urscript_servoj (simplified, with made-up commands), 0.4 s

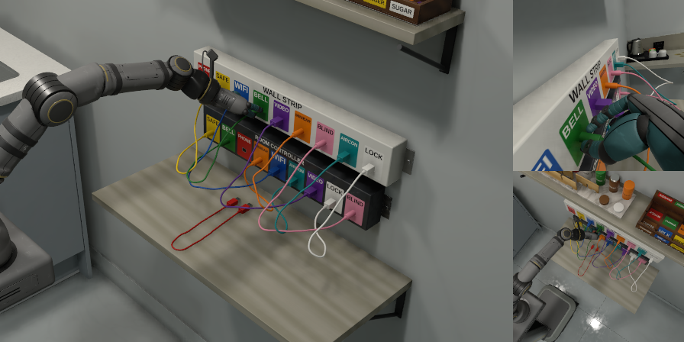R joints 18 40 18 64 112 -43 -36, 710 -171 280, 81 1 -59, -5 -99 -9, 3, tips 15 27 104, 20 49 106, 5 37 53. Torso joints 573. Base. Camera -403 -1266 1139, 60 58 -55, 71 -70 3
servoj([0.3204, 0.6949, 0.3112, 1.1218, 1.9528, -0.7448, -0.6344])
rq_move(244)
set_thumb([0.015, 0.027, 0.104])
set_index([0.020, 0.049, 0.106])
set_middle([0.005, 0.037, 0.053])
set_torso([0.573])
set_base([0.000, 0.000, 0.0000])

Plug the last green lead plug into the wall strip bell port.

servoj([0.3245, 0.6650, 0.3073, 1.1568, 1.9453, -0.7380, -0.6220])
rq_move(205)
set_thumb([0.013, 0.020, 0.104])
set_index([0.015, 0.059, 0.106])
set_middle([0.005, 0.037, 0.059])
